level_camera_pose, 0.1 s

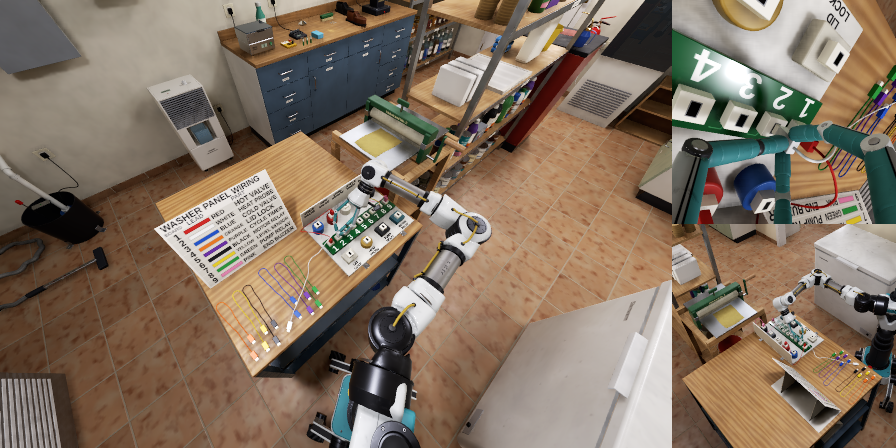R 16 829 518, -45 80 -41, -61 -60 -51, 5, tips 0 -2 197, 13 4 199, -10 4 199. Base. Head -71 56. Camera 900, 0 83 56, 100 0 0
R504707379455580459439440449005t500500500i500500500m500500500 B500500500 E500500

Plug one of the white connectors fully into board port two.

R504708379454578458440438450003t500510496i481492493m519491492
